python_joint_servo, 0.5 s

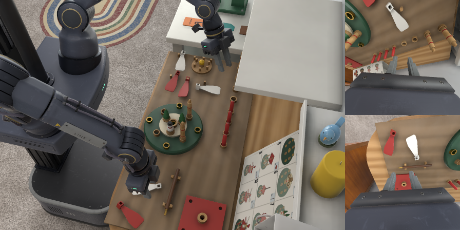R joints 15 26 4 103 -29 43 8, 473 -311 157, 14 0 -99, 0 100 0, 37. L joints 11 38 10 89 -17 31 -29, 601 203 164, 38 -25 -89, 55 83 0, 28. Torso joints 452. Base. Camera 672 -711 1106, -17 56 -81, 97 25 -3
right.servo_j([0.255, 0.446, 0.072, 1.805, -0.513, 0.745, 0.142])
right.gripper.move(0.037)
left.servo_j([0.191, 0.670, 0.174, 1.559, -0.292, 0.542, -0.508])
left.gripper.move(0.028)
torso.move(0.452)
base.move(0.000, 0.000, 0.000)

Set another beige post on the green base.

left.servo_j([0.290, 0.762, 0.145, 1.359, -0.289, 0.555, -0.441])
